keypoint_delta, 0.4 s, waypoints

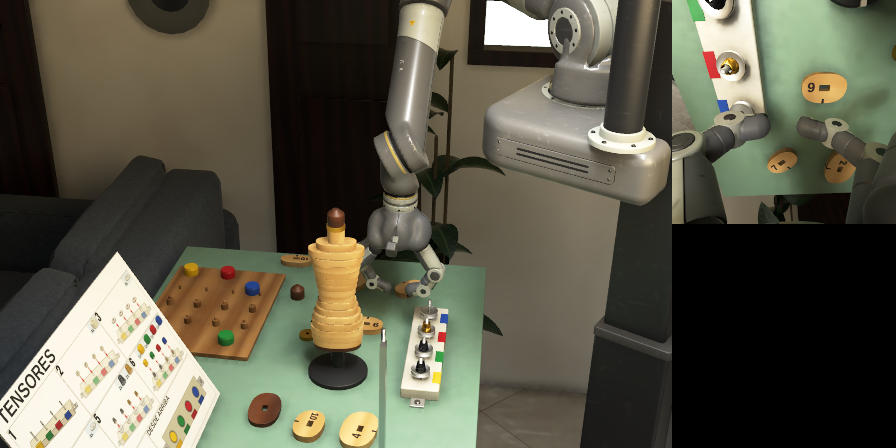R 103 902 1498, 0 100 0, -96 0 26, 25, tips 0 -26 158, 30 124 158, 0 23 160, -30 125 157. Base. Camera 981, -1 45 89, 100 1 0

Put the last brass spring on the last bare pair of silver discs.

R400506558505500497497500503i500500500m500500500r500500500 B500500500
